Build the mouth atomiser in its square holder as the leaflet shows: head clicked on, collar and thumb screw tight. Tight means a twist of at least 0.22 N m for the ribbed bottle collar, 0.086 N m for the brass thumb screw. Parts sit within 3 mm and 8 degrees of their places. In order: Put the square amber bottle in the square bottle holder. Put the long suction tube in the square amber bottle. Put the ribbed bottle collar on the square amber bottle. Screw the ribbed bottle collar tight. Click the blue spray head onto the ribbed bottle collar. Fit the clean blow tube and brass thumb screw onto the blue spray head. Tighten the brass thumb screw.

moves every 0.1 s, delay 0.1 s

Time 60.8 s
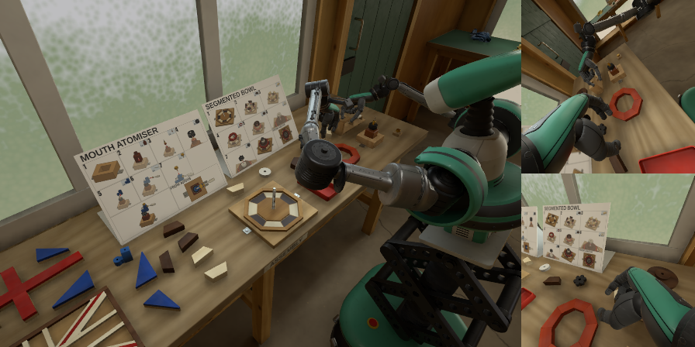C539 R592664548461576448421500561016t515526625i515569626m506544574r490540566l479539560e705656528 L560650495500600499440499420048t515485624i524422625m506422625r490459566l479461559e532612396

B503574500
B503572500
B503569501
B503565500
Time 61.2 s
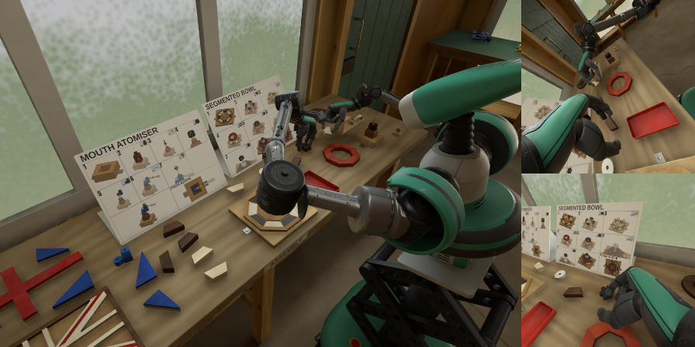C539 R569664527461576448420500561016t515526625i515569626m506544574r490540566l479539560e682656507 L536650474500600499440499420048t515485624i524422625m506422625r490459566l479461559e508612375

B502561500
B502557500
B502553500
B502547500
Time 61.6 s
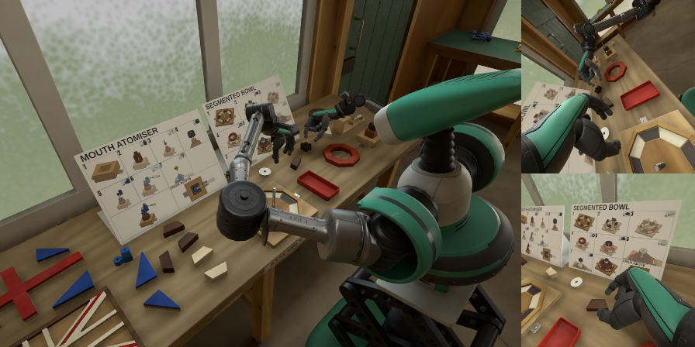C539 R549664510461576448420500561016t515526625i515569626m506544574r490540566l479539560e662656490 L517650457500600499440499420048t515485624i524422625m506422625r490459566l479461559e489612358

B502541500
B502535500
B501529500
B501522500
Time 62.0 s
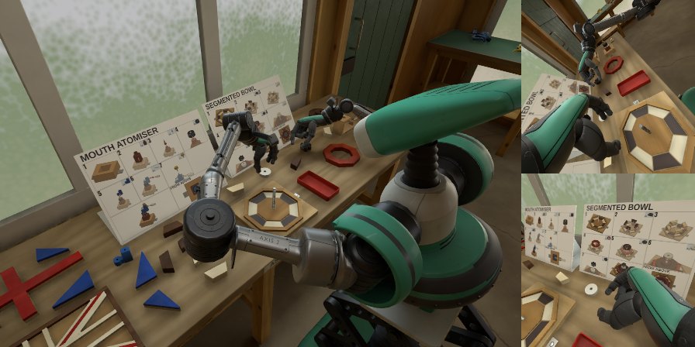C539 R536664498461576449420500561016t515526625i515569626m506544574r490540566l479539560e649656478 L503650445500600499440499420048t515485624i524422625m506422625r490459566l479461559e475612346

B501515500
B500508500
hold
hold
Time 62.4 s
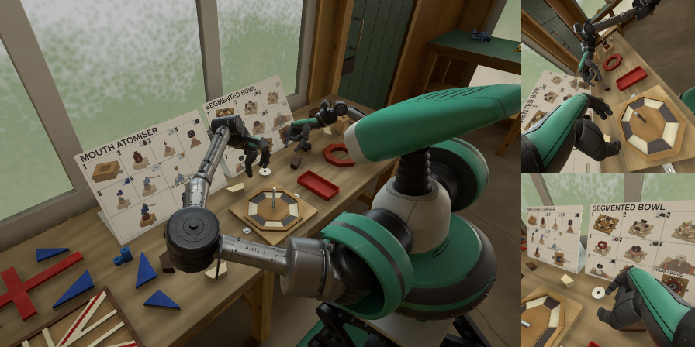C539 R530664493461577449420501561016t515526625i515569626m506544574r490540566l479539560e644656474 L498650440500600499440499420048t515485624i524422625m506422625r490459566l479461559e470612341

hold
hold
hold
L491502495500496499500t500495500i500505500m500505500
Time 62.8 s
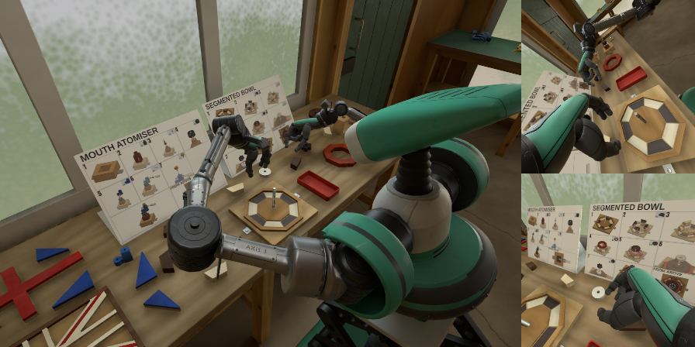C539 R531664494461576448420500561016t515526625i515569626m506544574r490540566l479539560e644656474 L498650440500600499440499420048t515485624i524422625m506422625r490459566l479461559e470612341

L480504490500492499500
L468506484499488498500i500505500
L461508480499486497500t500496500
L455510477499483497500t501487498i499506499m500506499r500500498l500500498e500505469
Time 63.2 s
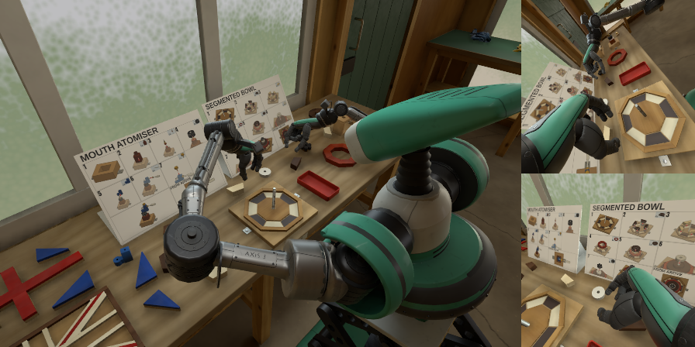C539 R531664494461576448420500561016t515526625i515569626m506544574r490540566l479539560e644656474 L491652437501600498448499414039t515480624i524426625m506426625r490459566l479461559e470614336

L452510475499482498500t500499500i500502500m500501500r500501500l500501500
L451509475499481498500i500499500l500500501
L451510474499481498500
L451510474499481499500
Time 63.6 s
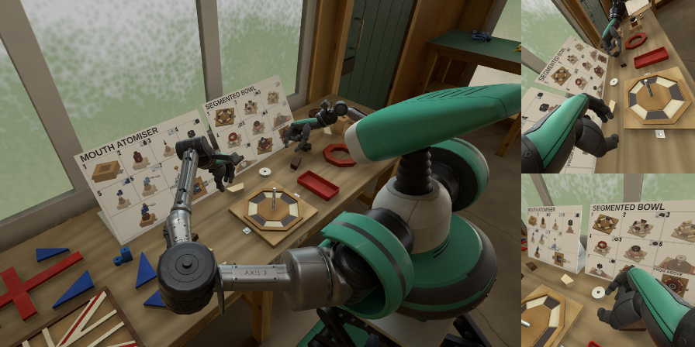C539 R531664494461576448420500561016t515526625i515569626m506544574r490540566l479539560e644656474 L472656427506600498472500404032t516476624i523429625m506429625r490460566l479461559e470617323

L451510474499481499500e505502477
L452509474499481500500
L452509474500481501500
L452510474500481501500
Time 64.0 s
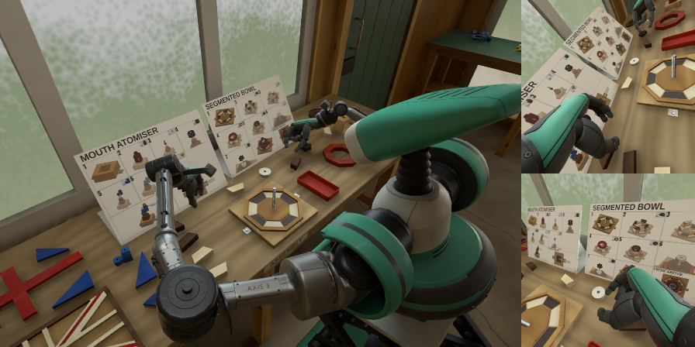C539 R531664494461576448420500561016t515526625i515569626m506544574r490540566l479539560e644656474 L452660416508600499499499400036t515478624i523427625m506428625r490460566l478461560e472619313

L453511474500481501500
L453512474499481501500
L454515474499481502500
L454516475499481503500
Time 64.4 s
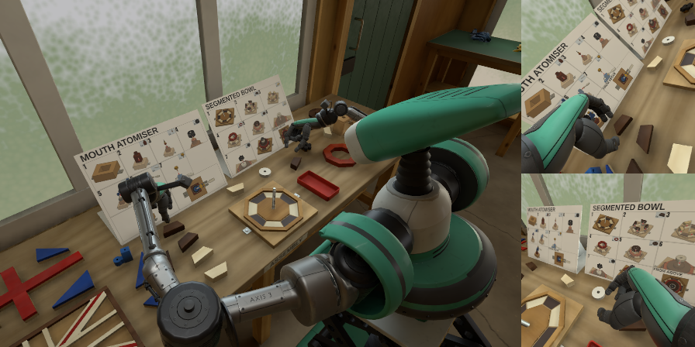C539 R531664494461576448420500561016t515526625i515569626m506544574r490540566l479539560e644656474 L432665405508600501526499404036t515478624i523427625m506428625r490460566l478461560e474621308

L455517475499481503500e501501497
L457517476498482503500e500500500
L459517478498484503500e499501503
L465516481498486503500e498502505
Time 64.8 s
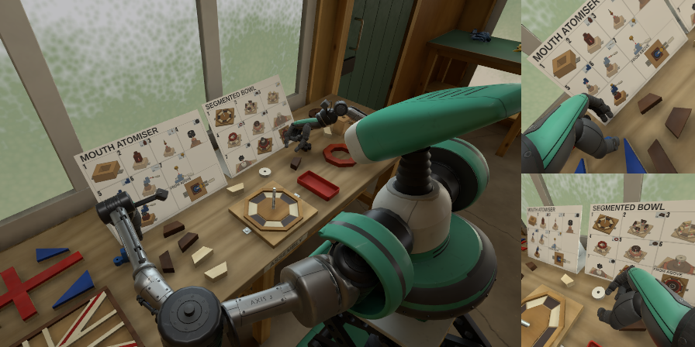C539 R531664494461576449420500561016t515526625i515569626m506544574r490540566l479539560e644656474 L413672394504600501551499414036t515478624i523427625m506428625r490460566l478461560e474622306

L471512485499488503500
L479509488499491502500
L485507492500494501500
L492503496500497501500
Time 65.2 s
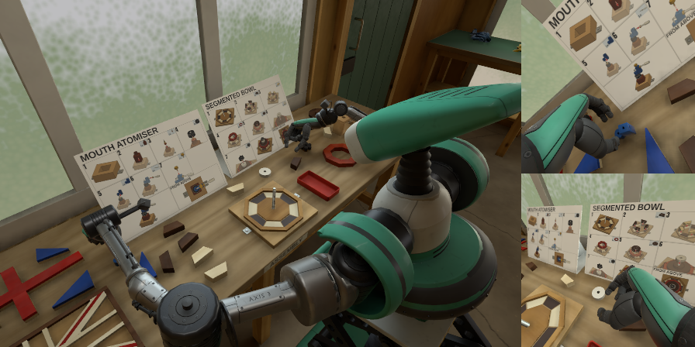C539 R531664494461576448420500561016t515526625i515569626m506544574r490540566l479539560e644656474 L400678387501600499566499424036t515478624i523427625m506428625r490460566l478461560e473623308

hold
L500499500
hold
L500501500
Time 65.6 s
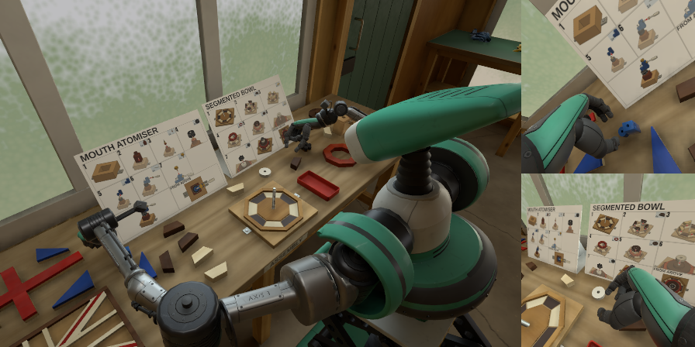C539 R531664494461576448420500561016t515526625i515569626m506544574r490540566l479539560e644656474 L398679386501600499568499426036t515478624i523427625m506428625r490460566l478461560e473623309

L500510500
L500520500
L500526500
L500526500
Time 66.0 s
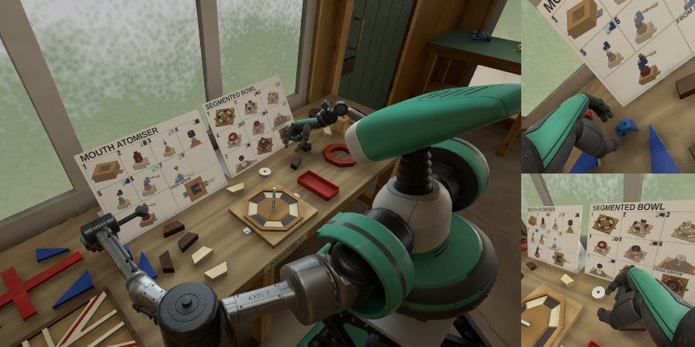C539 R531664494461576448420500561016t515526625i515569626m506544574r490540566l479539560e644656474 L398684386500600499567499426036t515478624i523427625m506428625r490460566l478461560e473624309

L500523500
L500517499
L500509499
hold
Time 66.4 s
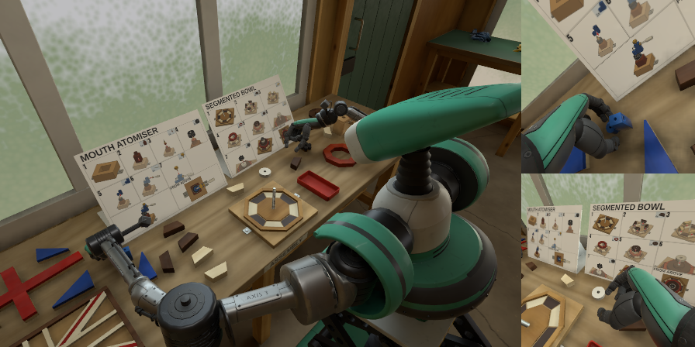C539 R531664494461576448420500561016t515526625i515569626m506544574r490540566l479539560e644656474 L398693386501600499567499426036t515478624i523427625m506428625r490460566l478461560e473627311

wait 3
Lt500498500i500503500m500502500
Lt500496500i500505500m500504500
Lm500504500
Lt500497500i500505500m500504500
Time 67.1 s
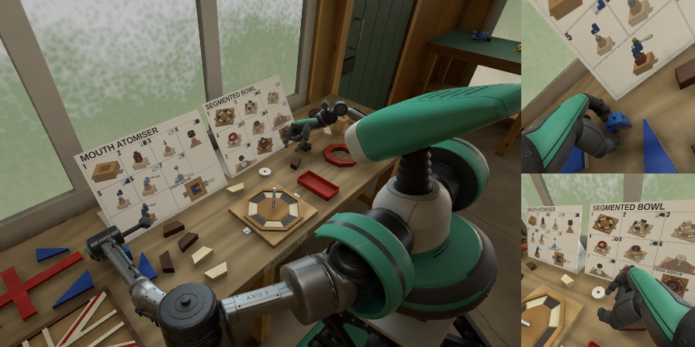C539 R531664494461576448420500561016t515526625i515569626m506544574r490540566l479539560e644656474 L398693386500600499567499426032t515477624i523430625m506429625r490460566l478461560e473627311

Lt500497500i500505500m500504500
Lt500497500i500505500m500504500
Lt500497500i500505500m500504500
Lt500497500i500505500m500504500
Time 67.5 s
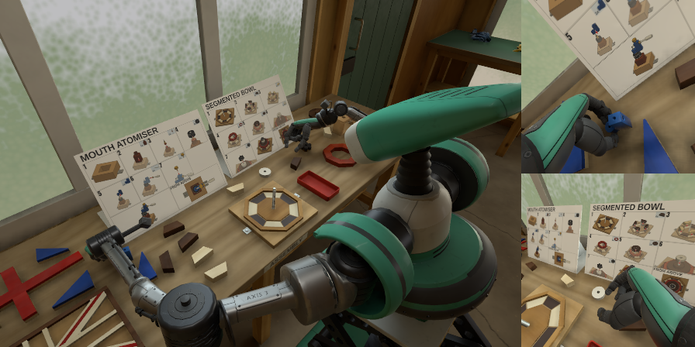C539 R531664494461576448420500561016t515526625i515569626m506544574r490540566l479539560e644656474 L398693386500600499567499426023t515473624i523436625m506434625r490460566l478461560e473627311

Lt499497500i500505500m500504500
Lt499496500i500505500m500504500
Lt500501500i500500499m500504500
Lm500505500
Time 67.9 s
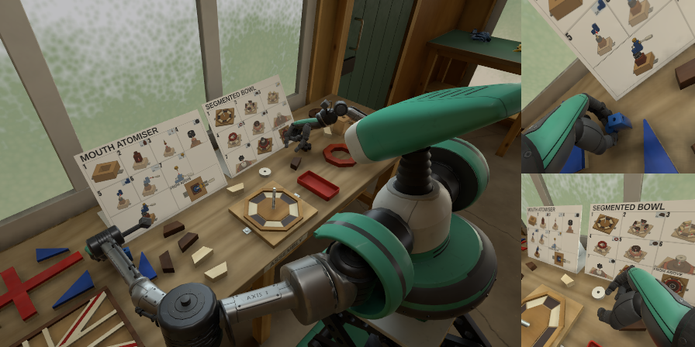C539 R531664494461576448420500561016t515526625i515569626m506544574r490540566l479539560e644656474 L398693386500600499567499426016t515471624i524440626m506439625r490460566l478461560e473627311

Lt501495499i500504499m500501499
Lt501487497i499507499m500502498r500499498l501500498
L500498500r500500497
L500489500t501487497i499507498m500504498l501500497
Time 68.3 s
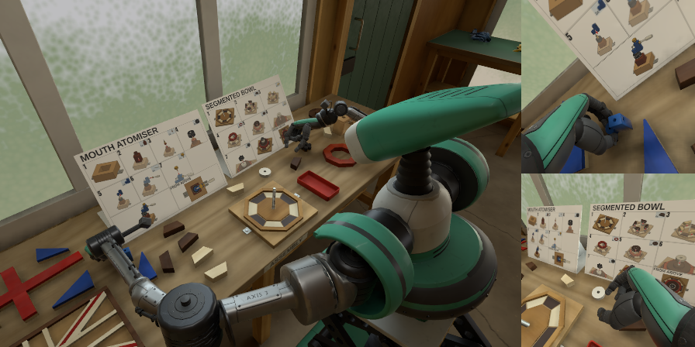C539 R531664494461576448420500561016t515526625i515569626m506544574r490540566l479539560e644656474 L398693386500600499567499426015t515471624i524441625m506440625r490460566l479461560e473627311

L500478501r500500497
L499471503501500499500i498508497m499506498r500500497l501500497
L497470505501501498500t502488497r500500497
L497475505500501499500i498508497r500500497l500500498e498491506
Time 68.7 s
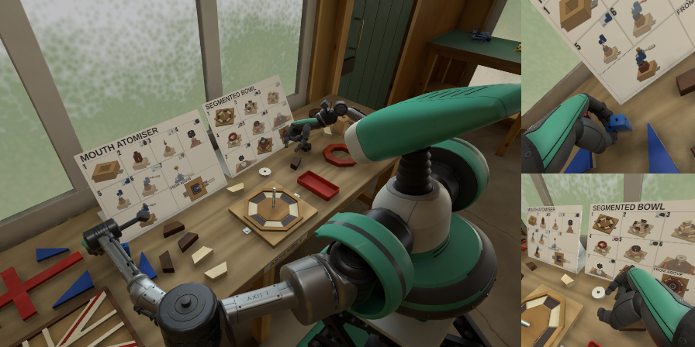C539 R531664494461576448420500561016t515526625i515569626m506544574r490540566l479539560e644656474 L398686386501600500567499426013t514469624i524441626m506440625r490460562l479461556e473626310

L499482503498501501500m500504498r500499497l500500498
hold
L501496500t502487496r500499497l500499498
hold
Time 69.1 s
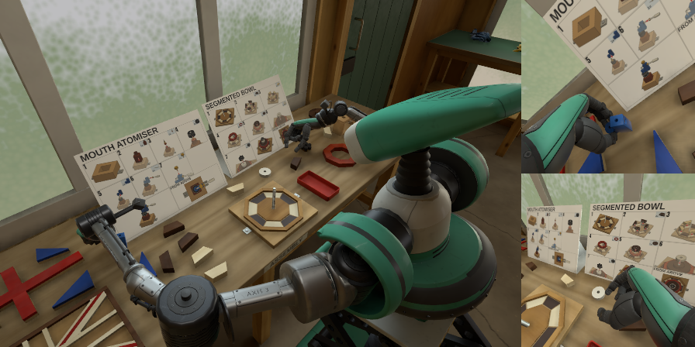C539 R531664494461576448420500561016t515526625i515569626m506544574r490540566l479539560e644656474 L397678388501600498566498425013t514470624i524442625m506441624r490460559l479460554e472623312

hold
Li498509497r500499499l500499499
L500500500l500499499 B500497500
Lr500498499 B500492500
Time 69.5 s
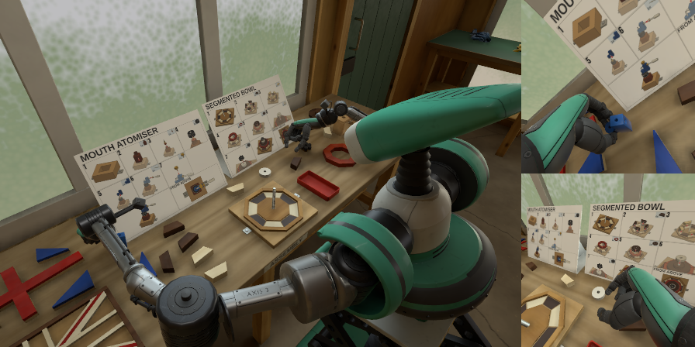C539 R531664494461576448420500561016t515526625i515569626m506544574r490540566l479539560e644656474 L397678388501600498567498425013t514469624i524442625m506441624r490459557l478459552e472623312

Lt502486496 B500486500
B499481500
B499475500
Lt503486496i498510497 B499470500
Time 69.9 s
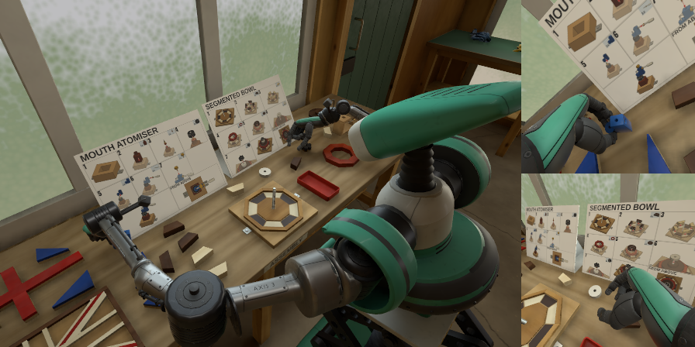C539 R534664497461576449420501561016t515526625i515569626m506544574r490540566l479539560e648656477 L401678391501600498566498425013t514469624i524442626m506441624r490457556l478459551e476623315

B500464500
B500459500
B499454500
B499450500
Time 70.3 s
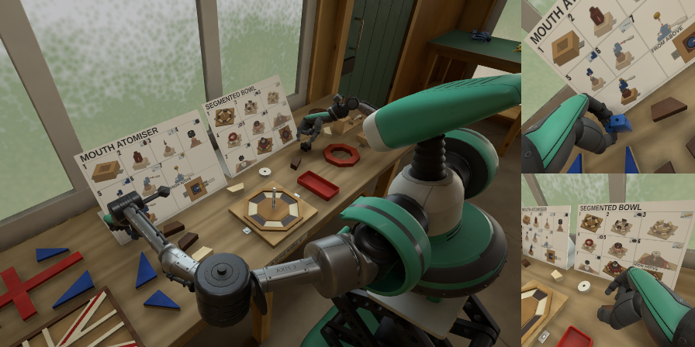C539 R545664507461577449420500561016t515526625i515569626m506544574r490540566l479539560e658656487 L411678401501600498566498425013t514469624i524442626m506441624r490457556l478459551e487623325

Lt503485495i498510496m500505498 B499445500
Lt503484495 B499442500
Li498511496 B498438500
B499435500
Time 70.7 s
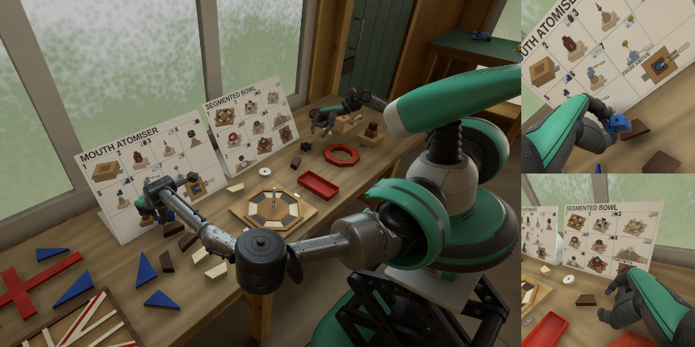C539 R562664522461576449420500561016t515526625i515569626m506544574r490540566l479539560e675656502 L428678416501600498566498425013t514469624i524442626m506441624r490457556l478459551e503623340

Lt503484495m500506498 B499432500
B499430500
B498428500
B498427500
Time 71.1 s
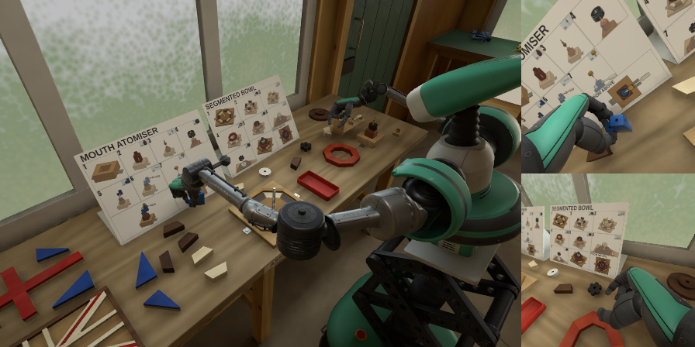C539 R582664541461576448420500561016t515526625i515569626m506544574r490540566l479539560e695656521 L448678435501600498566498425013t514469624i525442626m506441625r490457556l478459551e524623359

B498426500
B499425500
B499425500
Lt504484495i497512495 B499426500
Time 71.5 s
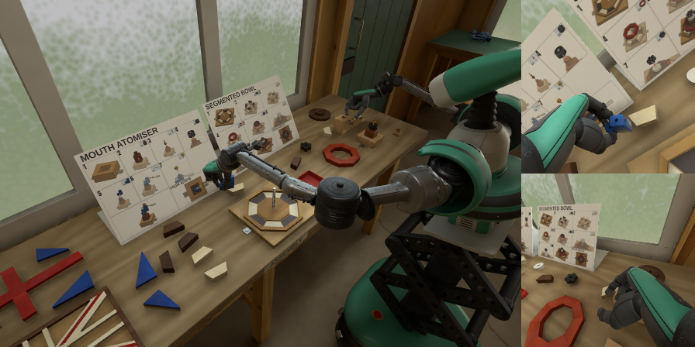C539 R605664562461576449420500561016t515526625i515569626m506544574r490540566l479539560e718656542 L471678456501600498567498425013t514469624i525442626m506441625r490457556l478459551e547623380

B498427500
B498428500
B499430500
B499433500
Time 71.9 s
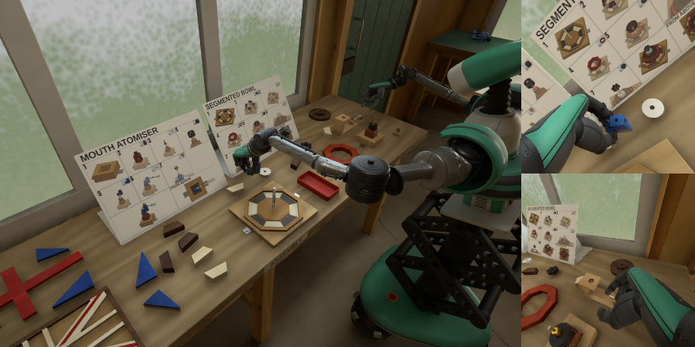C539 R628664582461576448420500561016t515526625i515569626m506544574r490540566l479539560e741656563 L494678477501600498566498425012t515469624i524442625m506441625r490457556l478459551e569623401

B499435500
B499438500
B499442500
B498446500
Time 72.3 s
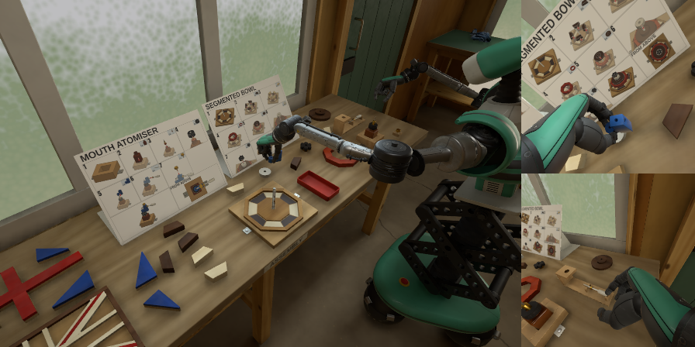C539 R648664601461576448420500561016t515526625i515569626m506544574r490540566l479539560e761656581 L514678495501600498567498425012t515469624i524442625m506441625r490457556l478459551e589623419

B499450500
B499454500
B499459500
B499464500
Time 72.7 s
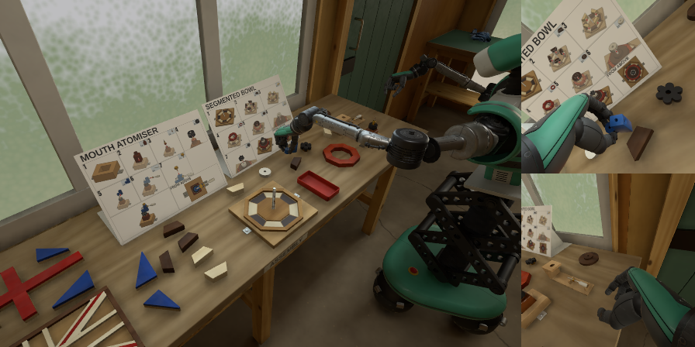C539 R664664616461576448420500561016t515526625i515569626m506544574r490540566l479539560e776656596 L530678510501600498566498425012t515469624i524442625m506441625r490457556l478459551e605623433

B500470500
Lm500504498 B500475500
B500481500
B500487500
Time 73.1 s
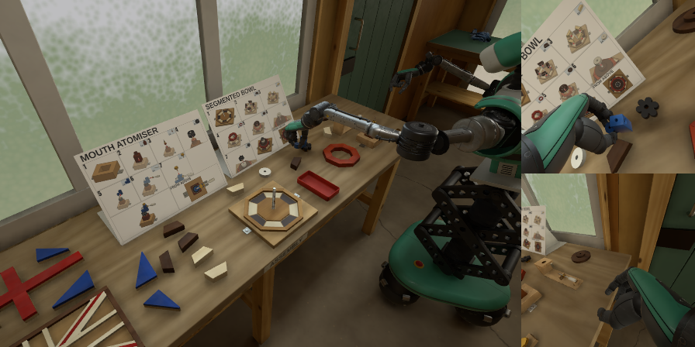C539 R673664625461576448420500561016t515526625i515569626m506544574r490540566l479539560e786656605 L539678519501600498567498425012t515469624i524442625m506441625r490457556l478459551e615623442

B500493500
hold
hold
hold
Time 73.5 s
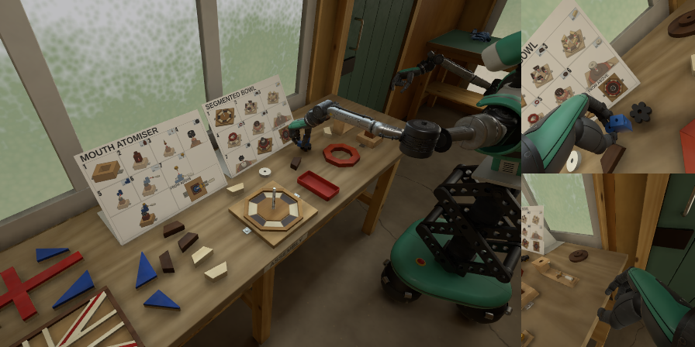C539 R676664627461576448420500561016t515526625i515569626m506544574r490540566l479539560e789656607 L542678521501600498567498425013t515469624i524442625m507441625r490457556l478459551e617623445

hold
hold
R500495492 L509496503502499498500
R499490482 L517492507504498496500
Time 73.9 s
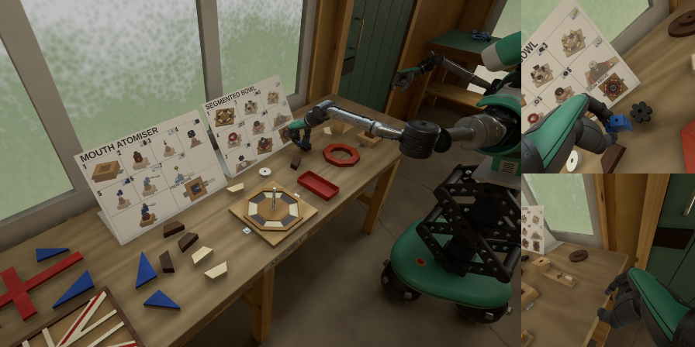C539 R676664627461576448420500561016t515526625i515569626m506544574r490540566l479539560e789656607 L542678521501600498567498425013t515469624i524442625m507441625r490457556l478459551e617623445

R498486472501500499500 L527487510507498493500
R495484466 L534484513509497491500
R492485463501500499500 L539483516510497491500
R490489463501500499500 L542483517510496490500
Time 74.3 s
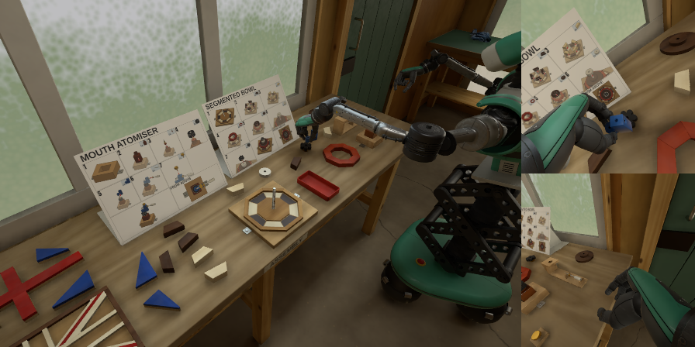C539 R675659617462577449421500561016t515526625i515569626m506544574r490540566l479539560e790654607 L552674525509599507569499428013t515469624i524442625m507441625r490457556l478459551e619623440

R490491467501500499500 L544483517509496491500
R491493472501500499500 L546484517507496492500
R493494479 L547485517505496494500
R495496484 L548487517504496496500
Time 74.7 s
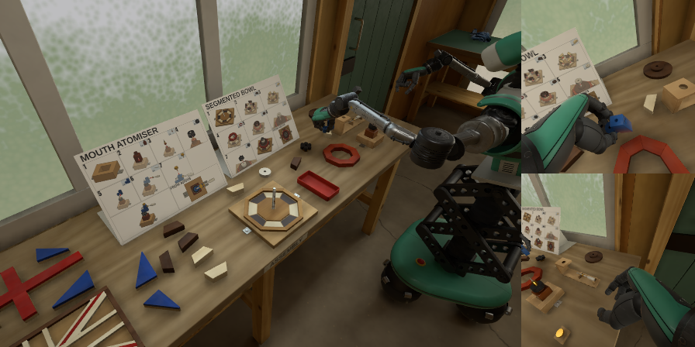C539 R671655603463579451421501561016t515526625i515569626m506544574r490540566l479539560e786655608 L571667533520596521573500432013t515469624i524442625m507441625r490457556l478459551e622623433

R498497492 L548488518502495498500
L549488518499495500500
L549489518496495502500e495492508
R500500500 L549489518494495503500e492487516
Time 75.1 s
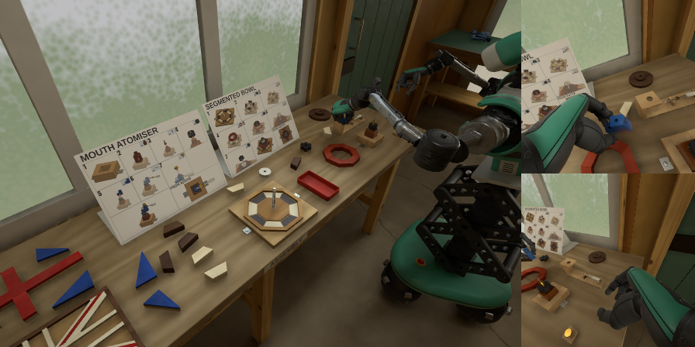C539 R670654599463579451421501561016t515526625i515569626m506544574r490540566l479539560e784655609 L591662541521595525578500437013t515469624i524442625m507441625r490457556l478459551e623623431

L550489519491495505500
L550489519489495507500
L546489518488495508500
L542491517488496508500
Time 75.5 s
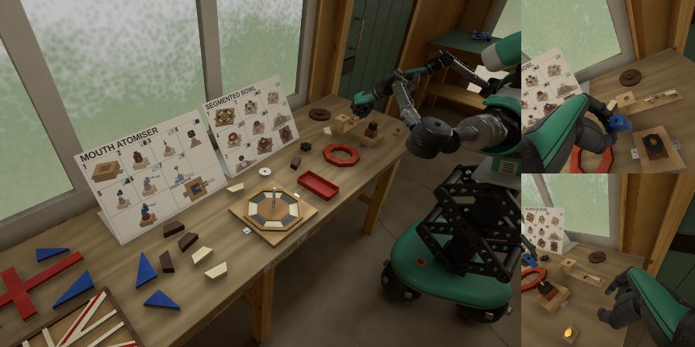C539 R670654599463579451421501561016t515526625i515569626m506544574r490540566l479539560e784655609 L611657548512598515582499443013t515469624i524442625m507441625r490457556l478459551e619617441

L534496514490497507500
L526502510492498505500t505484495i497513495m500504499
L515508505495499503500
L506511502
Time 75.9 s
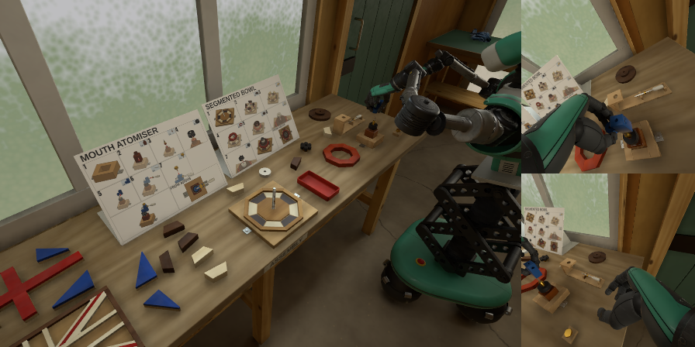C539 R670654599463579451421501561016t515526625i515569626m506544574r490540566l479539560e784655609 L625655554501600501585500448013t515469624i524442625m507441625r490457556l478459551e616610459

L501509500
L500503499500500499500
L500500499
L500499500
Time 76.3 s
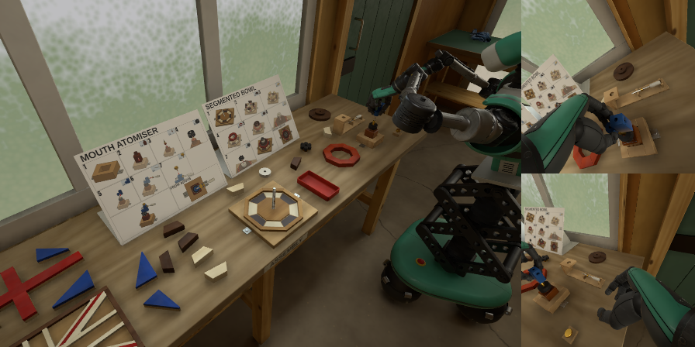C539 R670654599463579451421501561016t515526625i515569626m506544574r490540566l479539560e784655609 L626659554500600499585500448013t516469624i525442625m507441625r490457556l478459551e615611461

hold
L500500500502499500500
L500501499504497500500
L499502499505496499500
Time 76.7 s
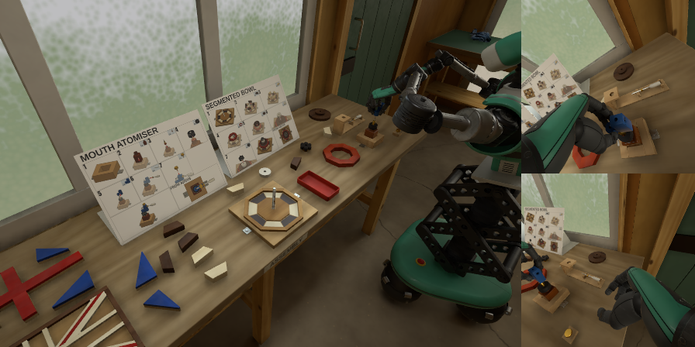C539 R670654599463579451421501561016t515526625i515569626m506544574r490540566l479539560e784655609 L626659554500600501586500449013t516469624i525442625m507441625r490457556l478459551e615611461

L499502499505496499500
L500504499
L501507499e500499498
L500509500
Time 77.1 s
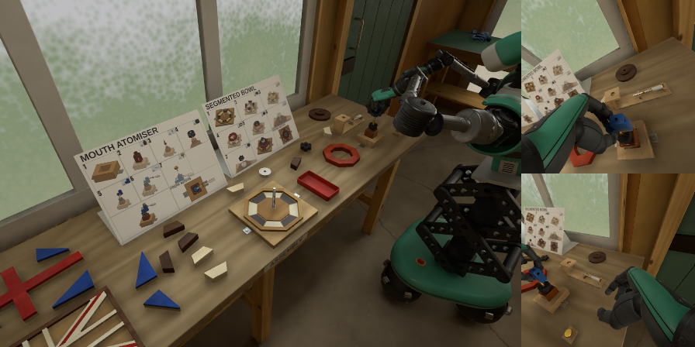C539 R670654599463579451421501561016t515526625i515569626m506544574r490540566l479539560e784655609 L626660554501600506588502453013t516469624i525442625m507441625r490457556l478459551e615612459

L500509500
L500509500
L500508500t503484495
hold
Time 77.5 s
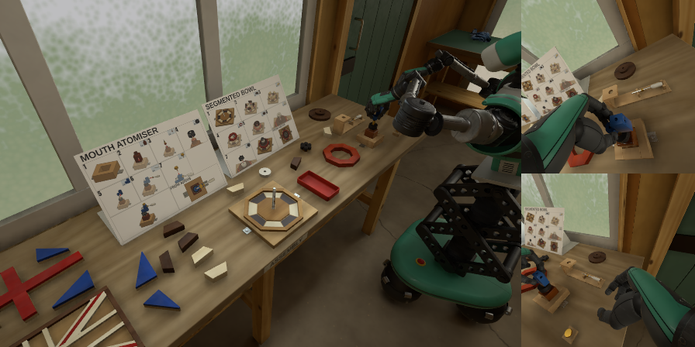C539 R670654599463579451421501561016t515526625i515569626m506544574r490540566l479539560e784655609 L626664554501600506588502453013t516469624i525442625m507441625r490457556l478459551e615613459

hold
hold
hold
L500504499
L500508500
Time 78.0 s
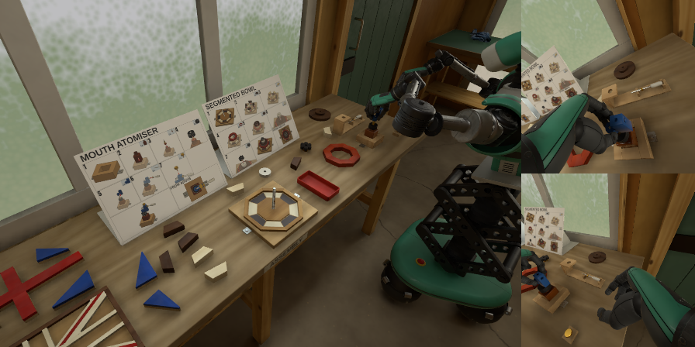C539 R670654599463579451421501561016t515526625i515569626m506544574r490540566l479539560e784655609 L626665554501600506588502453013t516469624i525442625m507441625r490457556l478459551e615613459

L500510500
L500511500
L500512500
L500512500
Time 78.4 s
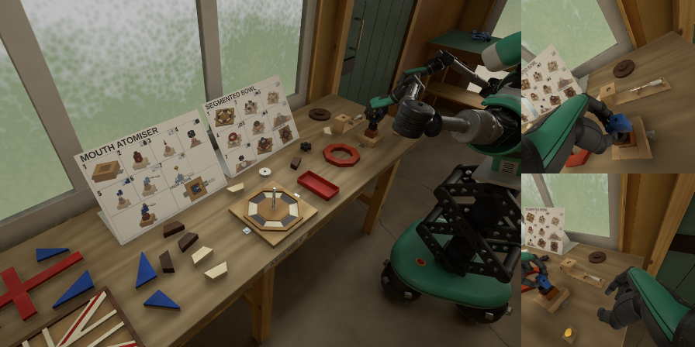C539 R670654599463579451421501561016t515526625i515569626m506544574r490540566l479539560e784655609 L626668554501600507588502453012t515470624i525443625m507441625r490457556l478459551e615614459

L500508500i497512495m500502499
L500503500
L500500500
L500499500
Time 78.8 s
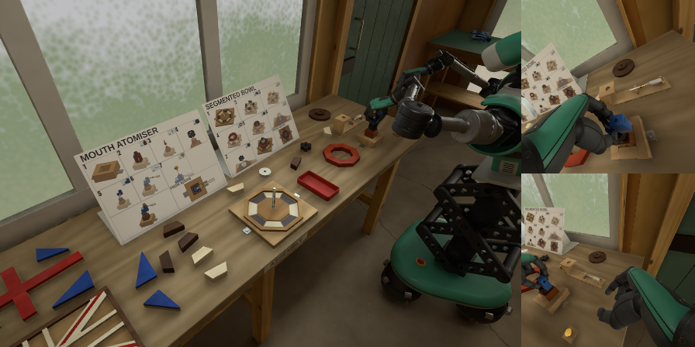C539 R670654599463579451421501561016t515526625i515569626m506544574r490540566l479539560e784655609 L626669554501600507588502453013t515470624i525443625m507441625r490457556l478459551e615615460

L500499500
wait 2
Lt502492498i498506498m500501500
Lt500499500i500501500m500501500
Lt500501500i500499500m500499500
Lt500501500i500499500m500498500
Lt500502500i500498500m500497500
Lt500502500i500497500m500497500
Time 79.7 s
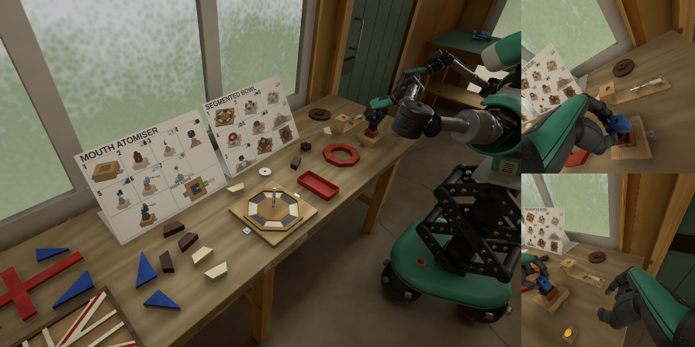C539 R670654599463579451421501561016t515526625i515569626m506544574r490540566l479539560e784655609 L626669554501600506588502453016t515472624i525441626m507440625r490457556l478459551e615615460

Lt501508500i500487500m500491500r500500503l500501501
Lt500508500i499487500m500490500r500501504l501502505
Lt500505500r500502507l500501504
Ll500501503
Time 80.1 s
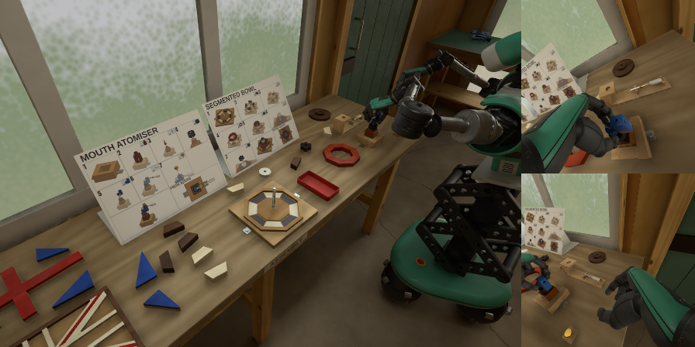C539 R670654599463579451421501561016t515526625i515569626m506544574r490540566l479539560e784655609 L626669554501600506588502453032t515478624i525431626m507431625r490458558l478460553e615615460

Lr499500503l500500502
Lr500500502
L500493500r500500502l501500502
L500483499
